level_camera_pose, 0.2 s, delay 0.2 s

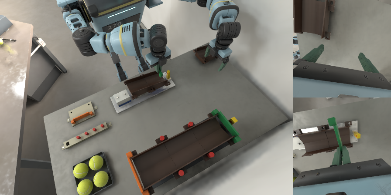R 18 620 485, 1 100 1, 85 -1 53, 5. L 332 679 567, 0 100 1, 45 1 -89, 110. Base. Camera 794, -6 89 46, 100 7 0
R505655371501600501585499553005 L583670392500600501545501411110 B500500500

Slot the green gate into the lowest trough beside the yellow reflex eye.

R517668375501600500589499546000
